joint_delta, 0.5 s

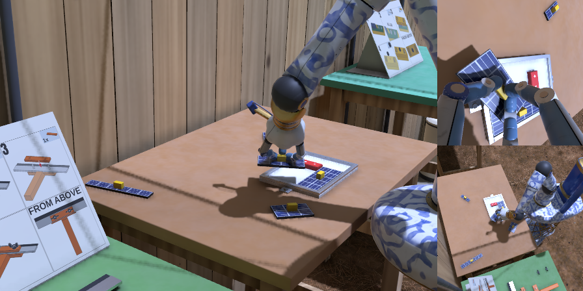R joints -11 24 21 125 112 -55 21, 475 42 82, 37 -55 -75, -55 -78 30, 9, tips 0 -21 146, 1 0 142, -14 9 146. Torso joints 519. Camera -203 1169 592, 57 -74 -36, -79 -62 2

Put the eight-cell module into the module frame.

R592497422515551496540491t500511495i498499499m510488493
